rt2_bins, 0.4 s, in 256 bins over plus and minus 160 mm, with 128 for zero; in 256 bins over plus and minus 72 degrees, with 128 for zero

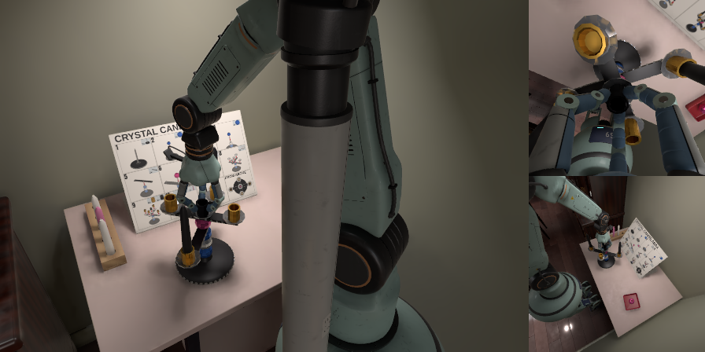R 358 48 214, 1 0 -100, -22 -98 0, 23, tips 0 -19 145, 20 7 145, -15 13 145. Base. Camera -165 403 769, 54 -59 -59, -70 -71 7

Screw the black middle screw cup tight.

0 128 128 128 128 129 108 240 129 128 128 127 130 128 126 126 129 128 128 128
